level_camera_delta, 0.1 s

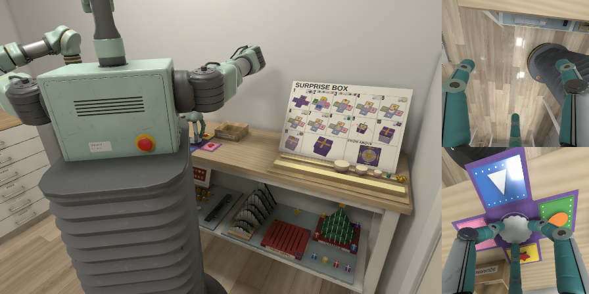R -141 492 1110, 0 100 1, -25 -1 97, 47, tips 0 -30 147, 28 16 147, -28 16 147. L -565 286 1043, 0 100 0, 100 0 9, 142, tips 0 82 147, 71 -41 147, -71 -41 147. Base. Camera 1342, -2 44 90, 100 4 0

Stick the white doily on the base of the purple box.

R500502500500500500485t500504499i495497499m505497499 L500500500 B500500500
